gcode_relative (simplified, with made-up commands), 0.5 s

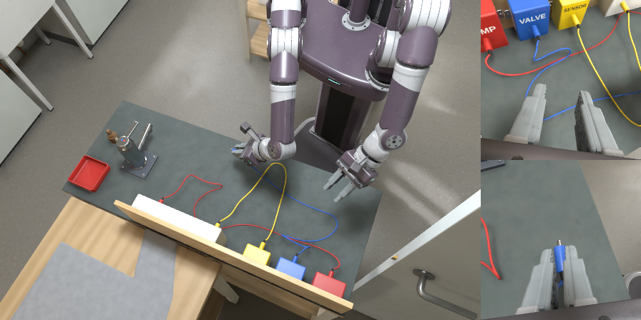R 475 -59 93, 15 -70 -70, -98 -22 1, 13. L 435 277 190, 64 -17 -75, -25 -97 0, 34. Base. Camera 828 396 1163, -28 -36 -89, -66 75 -9

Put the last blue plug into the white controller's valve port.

T1 G91 G1 X52.0 Y-14.1 Z-0.6 A0.2 B0.0 C20.2 S0.3
